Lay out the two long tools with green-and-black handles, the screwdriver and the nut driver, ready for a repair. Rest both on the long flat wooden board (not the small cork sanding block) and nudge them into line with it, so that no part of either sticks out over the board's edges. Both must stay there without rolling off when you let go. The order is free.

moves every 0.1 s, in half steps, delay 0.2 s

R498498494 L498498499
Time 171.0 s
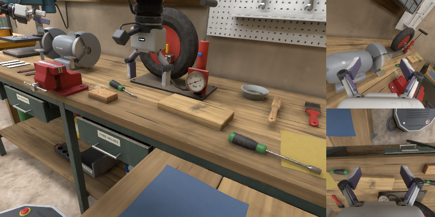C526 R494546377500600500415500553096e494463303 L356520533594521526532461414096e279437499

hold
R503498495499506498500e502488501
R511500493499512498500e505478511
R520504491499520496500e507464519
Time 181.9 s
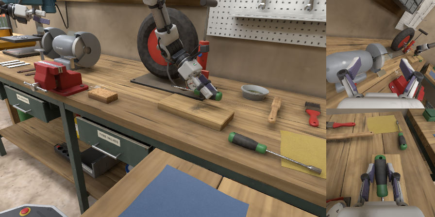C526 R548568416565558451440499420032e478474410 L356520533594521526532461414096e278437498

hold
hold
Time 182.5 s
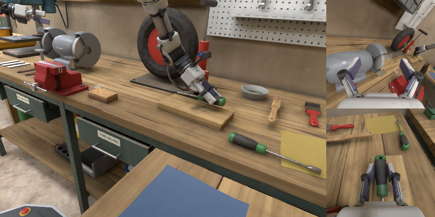C526 R549571415566557451440500420032e479476410 L356520533594520526532461414096e278437499

R503518505500506500500
R501518502
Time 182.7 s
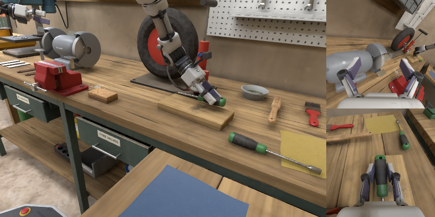C526 R550572416564557449438500421032e478480410 L356520533594521526532461414096e278437499

R499514498
R498508499502500499515
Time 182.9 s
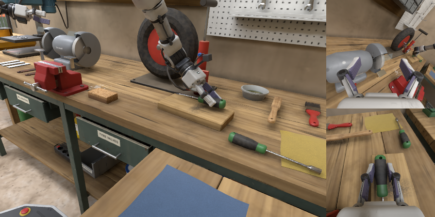C526 R550574416564557448437500422032e477483409 L356520533594521526532461414096e278437499

hold
R499500498
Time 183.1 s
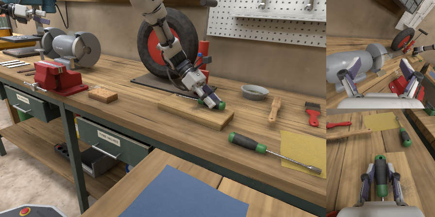C526 R550575416564557448437500422037e477485409 L356520533594521526532461414096e278437499

hold
hold
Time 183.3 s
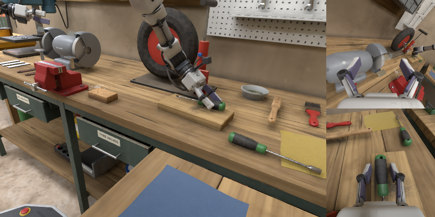C526 R550576416564557449437500422048e476485409 L355520533594520526532461414096e278437499

hold
hold
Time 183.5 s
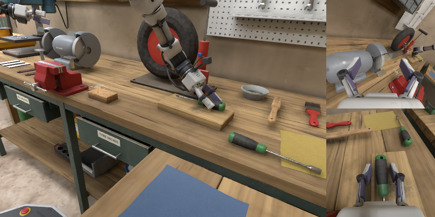C526 R550576416564557449437500422048e477485409 L356520533594521526532461414096e278437499

hold
R497498495
R495496495
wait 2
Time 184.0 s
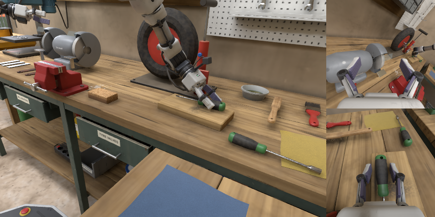C526 R550576416564557449437500422048e477485409 L356520533594520526532461414096e278437499

hold
R500476494
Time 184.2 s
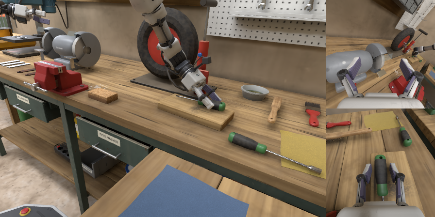C526 R550575416564557449437500422048e477484409 L356520533594520526532461414096e278437499

R502450485
R510428458
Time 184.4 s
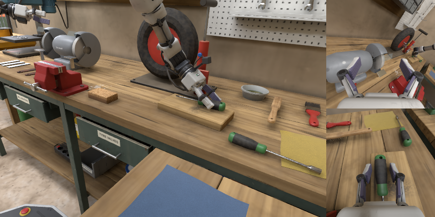C526 R550574416564557449437500422048e477483409 L356520533594521526532461414096e278437499

R516426428500500500515
R524442403
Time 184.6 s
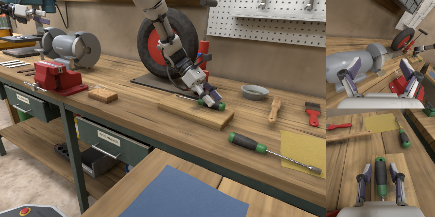C526 R550570415564557449438500422048e480474409 L356520533594520526532461414096e278437499

R528466392498498501500
R530488383498498501500
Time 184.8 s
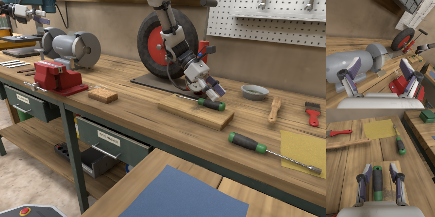C526 R552562407564557449438501422055e485464403 L355520533594520526532461414096e278437499

R530500383500498500500 L501498498
R530512383500498500500
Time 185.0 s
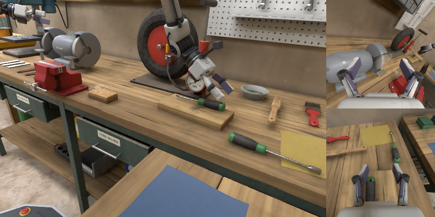C526 R555560396565558450439500421063e490460396 L355520533594520526532461414096e278437499

R528520392
R520530416499498498500
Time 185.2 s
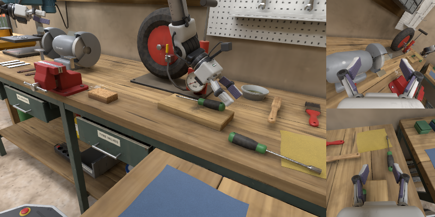C526 R558560384565558451439500421063e495459387 L356520533594520526532461414096e278437499

R513534445
R504524474
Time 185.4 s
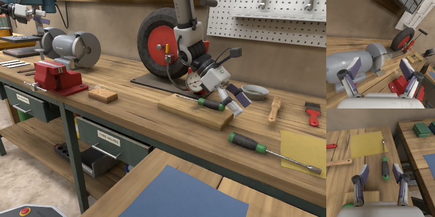C526 R561563374565558451440500420063e498461381 L356520533594521526532461414096e278437499

R500506492
hold
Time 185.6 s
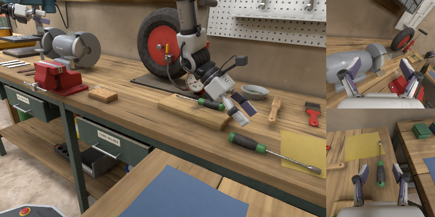C526 R563567369566557451440500420063e498464380 L356520533594521526532461414096e278437499

hold
R497498497
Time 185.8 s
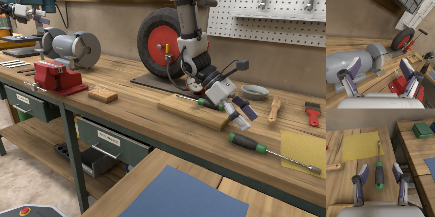C526 R562567369566557451440500420063e498464380 L356520533594521526532461414096e279437499

R507508494500500500496
R522524488
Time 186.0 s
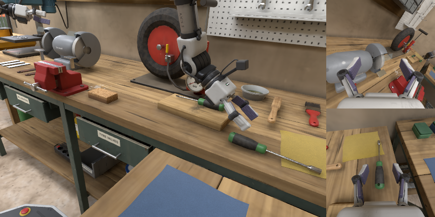C526 R562567369566557451440500420063e498464380 L356520533594521526532461414096e278437499

R536544480
R542562477500498500500
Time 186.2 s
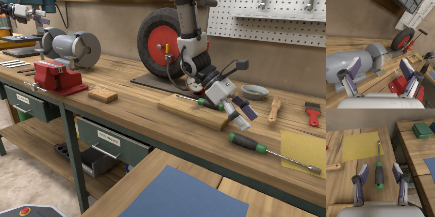C526 R564569368566557451440500420059e498467380 L356520533594521526532461414096e278437499

R536566478
R521554486
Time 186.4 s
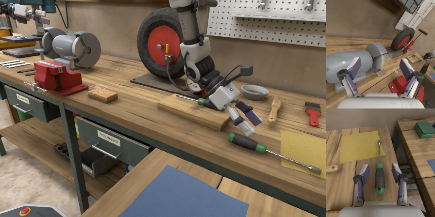C526 R569575366566557451440500420059e497475380 L356520533594521526532461414096e278437499

R509532494
R501512498
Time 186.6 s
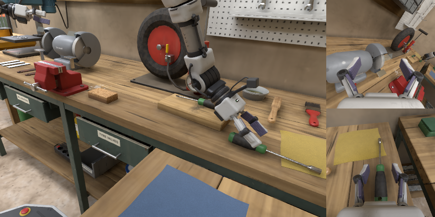C526 R572581364566557451440500420059e496483380 L356520533594521526532461414096e278437499

hold
hold
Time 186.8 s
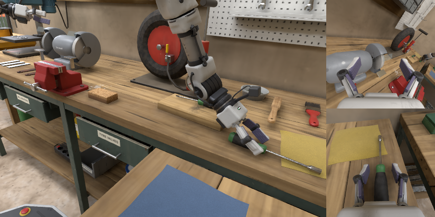C526 R572583364566557451441500420059e495486380 L356520533594521526532461414096e278437499

R498498499500500500460
R498498499500500500460
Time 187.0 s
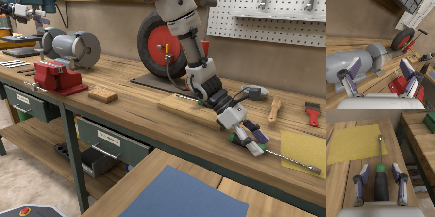C526 R572583364566557451441500419059e495486380 L356520533594521526532461414096e278437499

R498498499500500500460
R497498497500500500464
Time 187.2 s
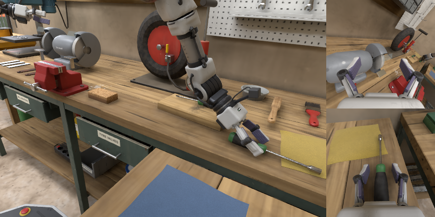C526 R572583364566557451441500419036e495486380 L356520533594521526532461414096e278437499

hold
hold
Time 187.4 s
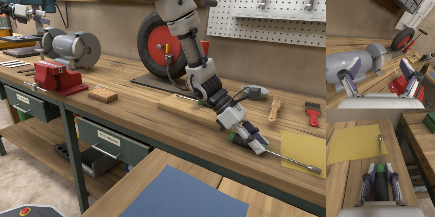C526 R572583364566557451441500419026e495486380 L356520533594521526532461414096e278437499

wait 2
R494474502
R489448507
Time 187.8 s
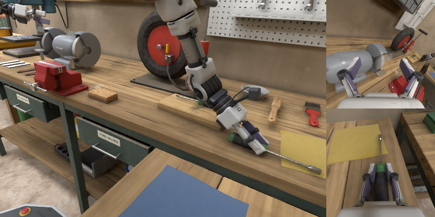C526 R572583364566557451441500419026e495486380 L356520533594521526532461414096e278437499

R474426525
R454420545
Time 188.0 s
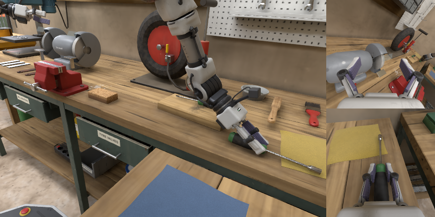C526 R571579365566557452441500419026e496480380 L356520533594521526532461414096e278437499

R437428566
R427446579
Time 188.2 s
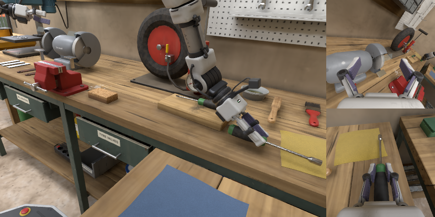C526 R569574367566558452441500419026e497470381 L356520533594521526532461414096e278437499

R421466585
R421480585
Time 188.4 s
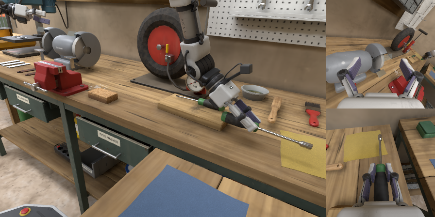C526 R560566377566558452441500419026e496463385 L356520533594520526532461414096e278437499

R419488587500502500500
R419494587
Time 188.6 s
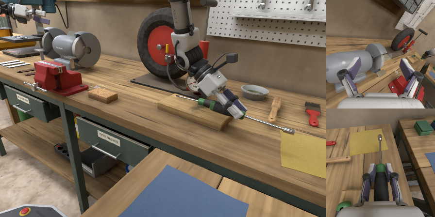C526 R555564383566557452441500419026e492460392 L356520533594521526532461414096e278437499

R417498588
R417504586
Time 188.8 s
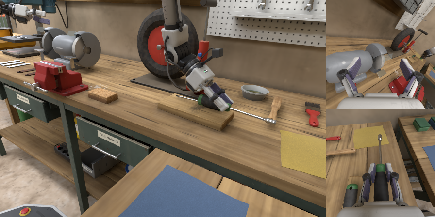C526 R545563394566557451440500420026e487459400 L356520533594521526532461414096e278437499

R419514585
R424522582
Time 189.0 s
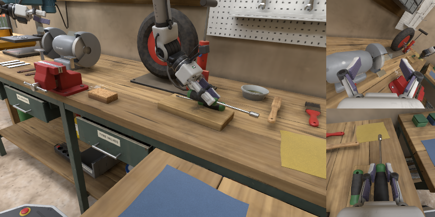C526 R539563401566557451440500420026e481459408 L356520533594521526532461414096e278437499

R440532563
R459536540
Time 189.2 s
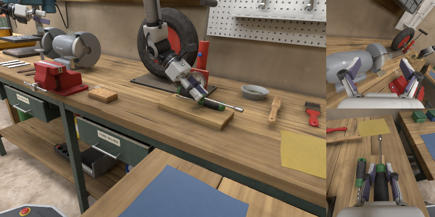C526 R531565409566557451440500420026e474461415 L356520533594521526532461414096e278437499

R480528518
hold
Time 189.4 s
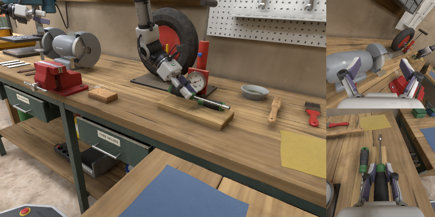C526 R525569416566557451440500420026e470465419 L355520533594520526532461414096e278437499

hold
R499498498
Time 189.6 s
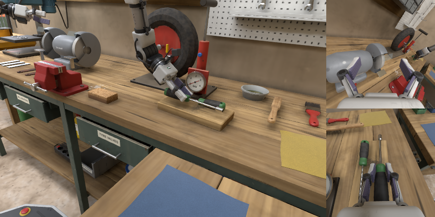C526 R524571417566557451440500420026e469467419 L356520533594521526532461414096e278437499

hold
R499504498
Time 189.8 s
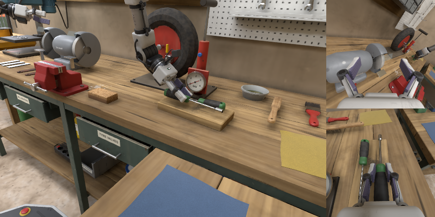C526 R524571417566557451440500420026e469467419 L356520533594520526532461414096e278437499

R499516498
R501522498
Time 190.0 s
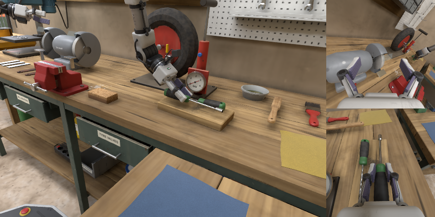C526 R524571417566557451440500420026e469467419 L355520533594520526532461414096e278437499

R501518498
R499510498
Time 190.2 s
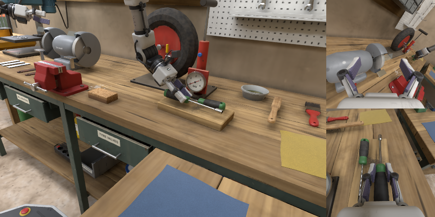C526 R524573417566557451440500420026e469470419 L355520533594520526532461414096e278437499

R499506498
R499504498500500500521
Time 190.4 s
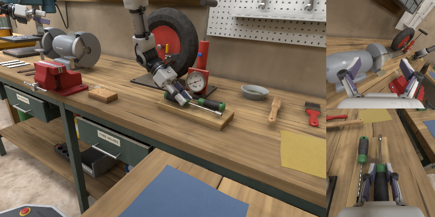C526 R524575417566557451440500420026e469471419 L356520533594521526532461414096e278437499

hold
hold
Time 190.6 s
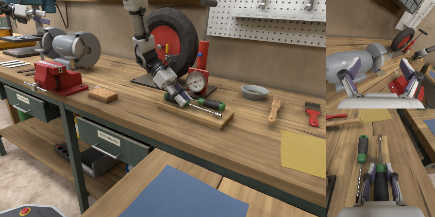C526 R524575418566557451440500420026e469472419 L356520533594520526532461414096e278437499

hold
hold
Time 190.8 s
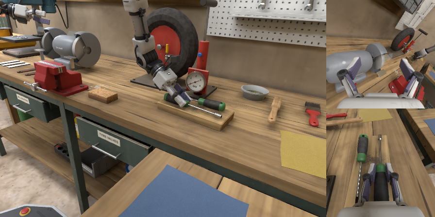C526 R524576417565557451440500420026e469472419 L356520533594520526532461414096e278437499

hold
hold
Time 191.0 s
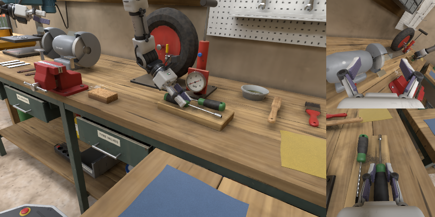C526 R524576417566557451440500420048e469472419 L356520533594520526532461414096e278437499

hold
hold
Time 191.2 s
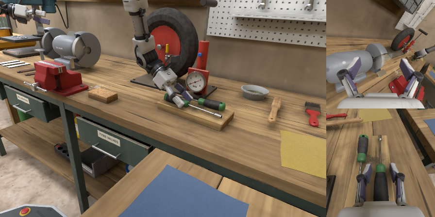C526 R524576417566557451440500420048e469472419 L356520533594520526532461414096e278437499

hold
hold
hold
R501500498
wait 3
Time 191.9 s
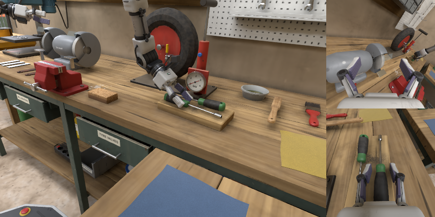C526 R524576418566557451440500420048e469472419 L356520533594520526532461414096e278437499

R496478499
R492454502
R480426511
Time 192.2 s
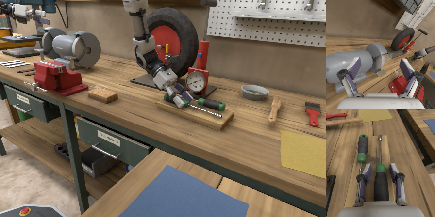C526 R524576418566557451440500420048e469471419 L356520533594520526532461414096e278437499

R470412518500500500540
R456408530500500500540
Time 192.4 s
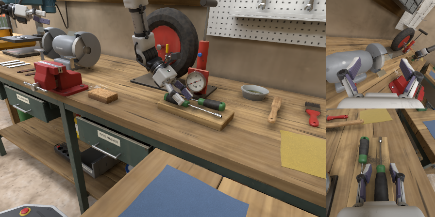C526 R523570418566557451440500420048e468464420 L356520533594520526532461414096e278437499

R447418536500500500540
R449440534500502500536
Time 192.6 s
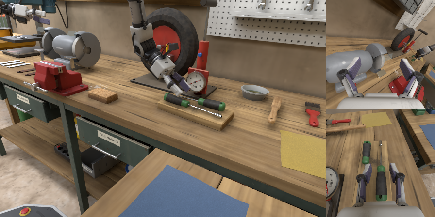C526 R518559422566558452441500419061e465455422 L356520533594520526532461414096e278437499

R459458527
R476480512
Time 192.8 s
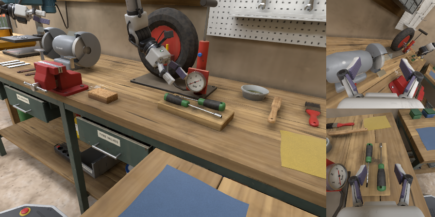C526 R513552426566558452441501419088e460448425 L355520533594520526532461414096e278437499

hold
R501500496
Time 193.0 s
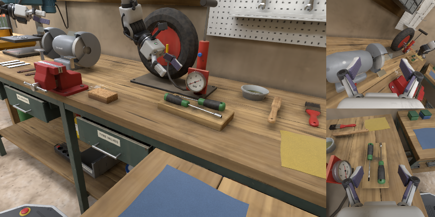C526 R510550428566557452441501420096e457446426 L355520533594520526532461414096e278437499

hold
hold
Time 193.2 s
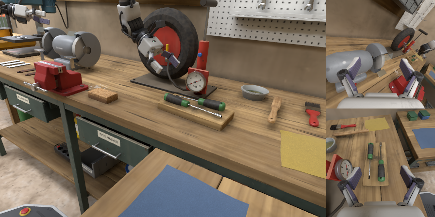C526 R510549428566557451440500420096e457446426 L355520533594520526532461414096e278436499

hold
hold
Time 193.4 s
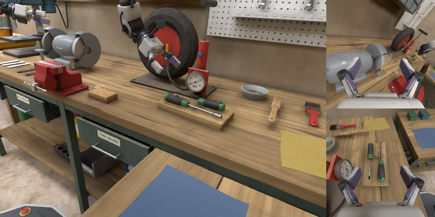C526 R510549428566558451440500420096e457446426 L356520533594521526532461414096e278436499

hold
hold
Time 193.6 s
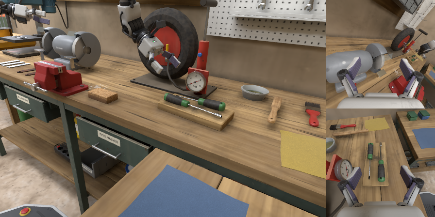C526 R510549428566557451440500420096e457446426 L355520533594520526532461414096e278437499

hold
hold
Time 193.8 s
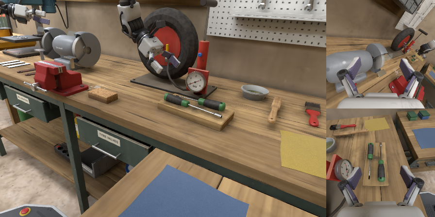C526 R510549428566557451440500420096e457446426 L355520533594520526532461414096e278437499

hold
hold
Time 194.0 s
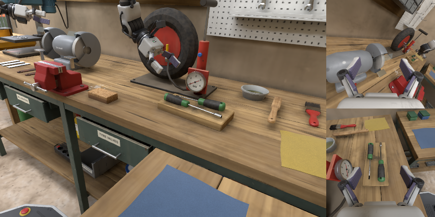C526 R510549428566557451440500420096e457446426 L355520533594520526532461414096e278437499

hold
hold
